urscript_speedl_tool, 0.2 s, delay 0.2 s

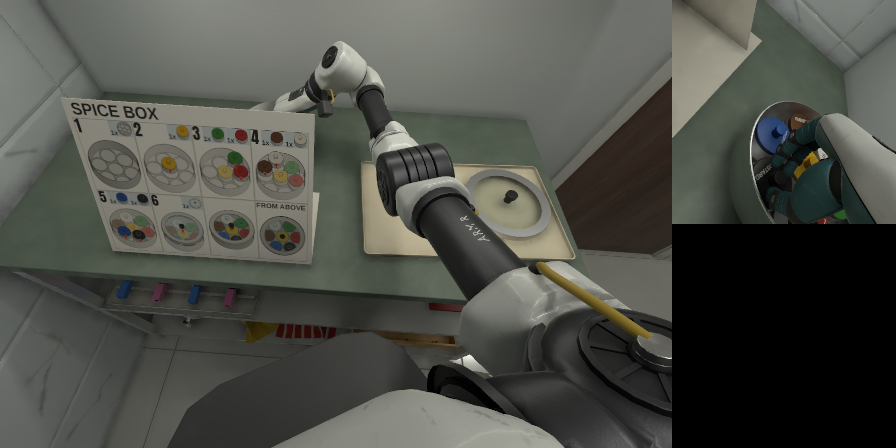R -96 531 582, -7 100 1, -99 -7 12, 18, tips 15 28 124, 24 63 126, 6 61 125, -10 43 56, -22 42 50. Base. Camera 591, 2 85 53, 100 -3 0

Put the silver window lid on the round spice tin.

speedl(in_tool([0.001, -0.008, -0.103, 0.00, 0.00, 0.00]), a=5)
rq_move(199)
set_thumb([0.000, -0.011, 0.000])
set_index([0.000, 0.020, -0.001])
set_middle([0.000, 0.022, 0.000])
set_ring([0.000, -0.003, 0.005])
set_little([0.000, 0.000, 0.000])
set_base([0.000, 0.000, 0.00])
